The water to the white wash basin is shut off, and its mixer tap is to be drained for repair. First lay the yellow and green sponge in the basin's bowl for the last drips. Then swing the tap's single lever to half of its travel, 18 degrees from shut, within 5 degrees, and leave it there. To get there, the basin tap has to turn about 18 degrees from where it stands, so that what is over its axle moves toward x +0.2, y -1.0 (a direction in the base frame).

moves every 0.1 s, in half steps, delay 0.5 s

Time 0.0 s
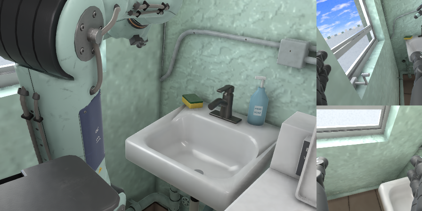C523 R471547474456550575585497553152t500408677i515590678m485590678e473514338 L351545407536507593589528463152t500592677i515409678m485409678e372513271

hold
R503502505t500504500i500497500m500497500
R512506514499502503500t500507500i500493500m500493500
R526512528498504508500t500510500i500490500m500490500
R541518545498508511500t500510500i500489500m500489500
R554526560496510512500t500509500i500490500m500490500
R561530570497512514500t500508500i500490500m500490500
R566536574497512514500t500506499i500490499m500490499
R566538574496512512500t500506499i500490499m500490499e535490582
R566540574494514509500t500506500i500489500m500489500
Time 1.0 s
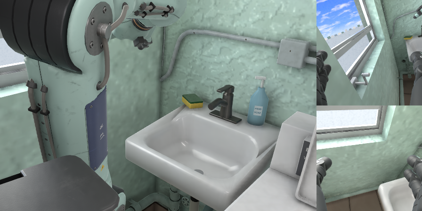C523 R475549478455549575586501551142t500417677i515581679m485581679e476513341 L351545407536507593589528463152t500592677i515409678m485409678e372513271

R566540574493514507500t500507500i500489500m500489500
R563540574493514507500t500508500i500494500m500494500
R565544572493514504500t500509500i500495500m500495500
R562546572494514502500t500509500i500496500m500496500
R560546573493514500500t500505500i500499500m500499500
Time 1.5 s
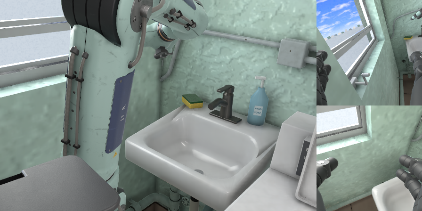C523 R492558497457547577590513542114t500428676i515566678m485566678e486509361 L351545407536507593589528463152t500592677i515409678m485409678e372513271

R560546573492512498500t500505500i500492500m500492500
R560548573489510495500t500498500i500498500m500498500
R557550572488510493500t500501500
R556550574490510492500t500502500i500499500m500499500
R554550575491508489500t500513500i500491500m500491500
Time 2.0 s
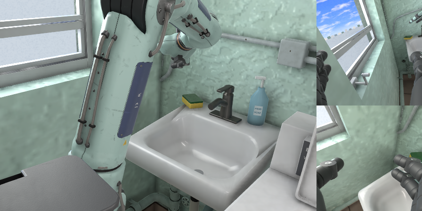C523 R508570517464551578593520530093t500440677i515556678m485556678e495510383 L351545407536507593589528463152t500592677i515409678m485409678e372513271

R554552575490506488500t500501500i500501500m500501500
R551554574490504488500t500499500
R550554575488504486500t500496500
R546554577489502483500
R545554578490498481500
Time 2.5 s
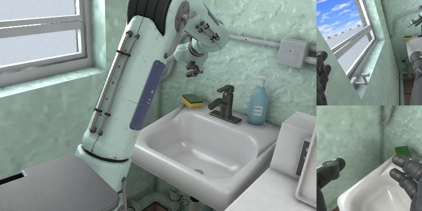C523 R524583536473560575596518521087t500443677i515552678m485552678e503517405 L351545407536507593589528463152t500592677i515409678m485409678e372513271

R538552573490496481500
R536548565491496482500
R526536550494496487500
R518522534496498491500
R509510518498500494500
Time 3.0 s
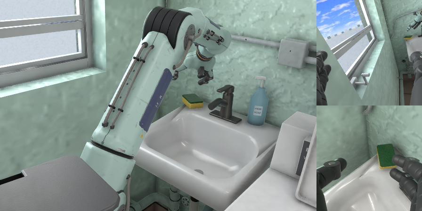C523 R538598556482571568598508518086t500445677i515553678m485553678e510531428 L351545407536507593589528463152t500592677i515409678m485409678e372513271

hold
R501500502
hold
hold
R501504502
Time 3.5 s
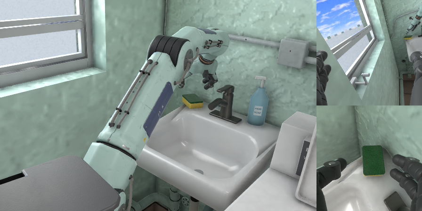C523 R545608569488578562598498521086t500445677i515553678m485553678e512550447 L351545407536507593589528463152t500592677i515409678m485409678e372513271

R502510503
R504524509500498500500
R507536517499498498500
R507546522499498498500
R505552523
R506550520500498500500
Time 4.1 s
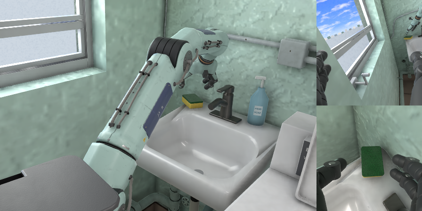C523 R545609570489578562598497521086t500445677i515553678m485553678e512551448 L351545407536507593589528463152t500592677i515409678m485409678e372513271

R504544517
R500538512
R498530508i500499500m500499500
R499522506t500504500i500496500m500496500
R499514503t500507500i500493500m500493500
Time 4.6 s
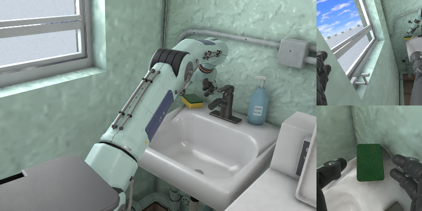C523 R547620575489578561597496523086t500445677i515553678m485553678e513559453 L351545407536507593589528463152t500592677i515409678m485409678e372513271

R500508500t500510500i500490500m500490500
Rt500511500i500489500m500489500
R500500500t500512500i500488500m500488500
Rt500507500i500494500m500494500
Rt500504499
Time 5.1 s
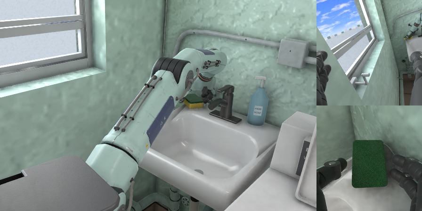C523 R547628577488578561597496523083t500446677i515552678m485552678e515566456 L351545407536507593589528463152t500592677i515409678m485409678e372513271

Rt500508498i500494499m500493499
Rt500511498i500492499m500491499
hold
Rt500510499i500493499m500491499
Rt500509498i500493499m500491498
